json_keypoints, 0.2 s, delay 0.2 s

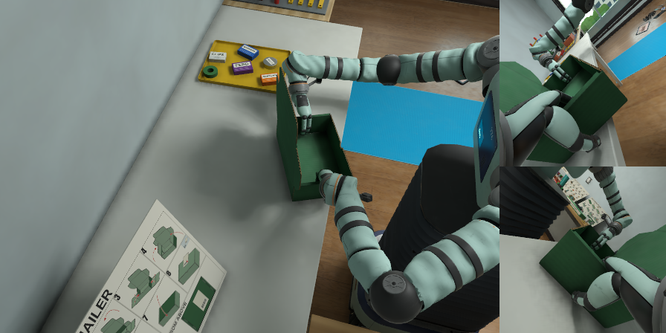R 550 -133 817, -8 21 -97, -37 90 22, 5, tips 12 31 103, 18 49 105, 4 50 104. L 449 92 828, 3 -6 -100, -41 91 -7, 38, tips 13 -13 104, 18 -63 105, 4 -64 105. Base. Camera 485 774 1812, 15 -58 -80, -96 -27 1
{"right": {"points": [559.6, -158.2, 934.1, 555.0, -144.5, 814.3, 545.5, -121.6, 820.0], "thumb": [12.4, 31.3, 103.2], "index": [18.2, 48.5, 104.5], "middle": [3.7, 50.1, 103.9]}, "left": {"points": [446.0, 99.2, 947.8, 437.6, 118.0, 826.1, 461.2, 65.6, 830.1], "thumb": [13.1, -13.0, 104.4], "index": [17.9, -62.8, 105.2], "middle": [3.7, -63.6, 105.3]}, "base": [0.0, 0.0, 0.000]}

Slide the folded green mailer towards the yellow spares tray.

{"right": {"points": [558.7, -158.1, 926.3, 552.4, -141.9, 807.1, 545.0, -123.9, 811.6], "thumb": [12.7, 37.3, 102.0], "index": [17.2, 43.5, 102.5], "middle": [3.7, 48.3, 102.6]}, "left": {"points": [447.1, 99.5, 947.4, 441.1, 112.3, 826.1, 459.7, 71.9, 829.1], "thumb": [13.1, -19.3, 104.5], "index": [17.9, -54.9, 105.2], "middle": [3.8, -55.7, 105.4]}, "base": [0.0, 0.1, 0.000]}
